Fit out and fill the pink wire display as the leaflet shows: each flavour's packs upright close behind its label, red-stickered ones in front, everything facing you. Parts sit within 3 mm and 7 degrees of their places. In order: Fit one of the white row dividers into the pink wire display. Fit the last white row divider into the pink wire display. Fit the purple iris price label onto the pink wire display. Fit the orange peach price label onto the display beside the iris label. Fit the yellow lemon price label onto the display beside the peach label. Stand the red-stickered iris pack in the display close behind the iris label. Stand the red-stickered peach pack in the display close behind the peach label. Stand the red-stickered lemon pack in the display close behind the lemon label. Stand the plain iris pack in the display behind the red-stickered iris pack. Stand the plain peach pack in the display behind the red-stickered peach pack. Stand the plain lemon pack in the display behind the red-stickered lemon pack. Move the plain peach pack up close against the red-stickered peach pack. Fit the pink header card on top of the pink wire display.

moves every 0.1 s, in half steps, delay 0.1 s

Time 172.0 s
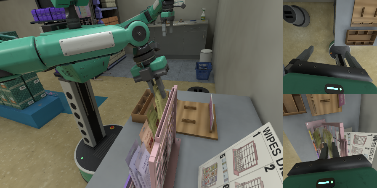C531 R510570362530595490589468469014e403521342 L540544511500600500450500413110e515519596

hold
R497508499
R497520499496500500500
R497542499
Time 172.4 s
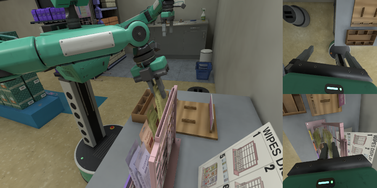C531 R510570362530595490589468469014e403521342 L540544511500600499450499413110e515519596

R497562499496500502500
R497580499e510526498
R496584502
R496572502
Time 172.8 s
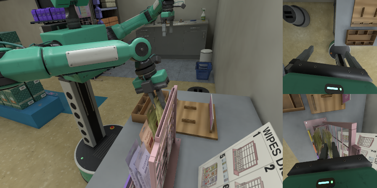C531 R510583362529595487590468470014e404526342 L540544511500600499450499413110e515519596

R496556502
R498536501
R498524501
R498510501
